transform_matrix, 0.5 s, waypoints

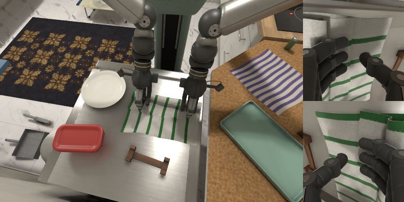R 557 -89 898, 51 -3 -86, -86 6 -51, 16, tips 0 -18 145, 23 16 147, 0 16 147, -23 16 146. L 570 99 899, 47 -4 -88, 88 -6 47, 16, tips 0 18 145, 23 -16 147, 0 -16 146, -23 -16 147. Camera 849 3 1465, -48 -8 -88, -12 99 -2
right matrix: -0.067 -0.857 0.511 0.557 -0.998 0.062 -0.025 -0.089 -0.010 -0.511 -0.859 0.898; gripper: 0.016; thumb: 0.000 -0.018 0.145; index: 0.023 0.016 0.147; middle: 0.000 0.016 0.147; ring: -0.023 0.016 0.146
left matrix: 0.074 0.879 0.470 0.570 0.997 -0.065 -0.036 0.099 -0.002 0.471 -0.882 0.899; gripper: 0.016; thumb: 0.000 0.018 0.145; index: 0.023 -0.016 0.147; middle: 0.000 -0.016 0.146; ring: -0.023 -0.016 0.147

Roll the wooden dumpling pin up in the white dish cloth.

right matrix: -0.075 -0.870 0.488 0.547 -0.997 0.070 -0.030 -0.083 -0.008 -0.489 -0.872 0.917; middle: 0.000 0.016 0.146
left matrix: 0.074 0.886 0.458 0.560 0.997 -0.065 -0.037 0.097 -0.003 0.459 -0.888 0.917; thumb: 0.000 0.017 0.145
